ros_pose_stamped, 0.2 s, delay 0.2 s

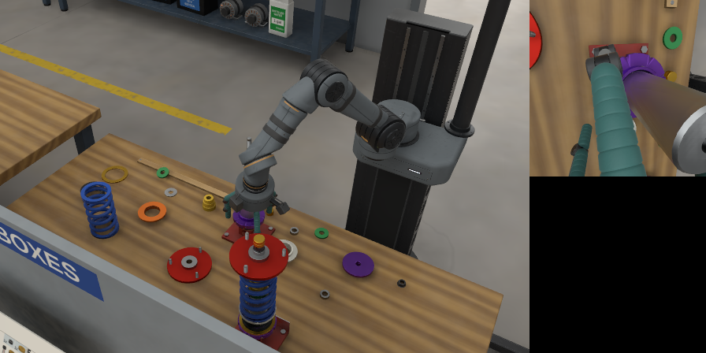R 496 -243 75, -17 -16 -97, -74 -64 23, 121. Base. Camera 1413 295 1159, -67 -36 -65, -49 87 2
pose: {position: {x: 0.4956, y: -0.2429, z: 0.0747}, orientation: {x: 0.903, y: -0.413, z: -0.045, w: 0.110}}
gripper: {position: 0.1211}
base: {forward: 0.0000, left: 0.0000, turn_left: 0.000}

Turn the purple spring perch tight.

pose: {position: {x: 0.4786, y: -0.2326, z: 0.0748}, orientation: {x: 0.988, y: -0.099, z: -0.012, w: 0.121}}
gripper: {position: 0.1031}
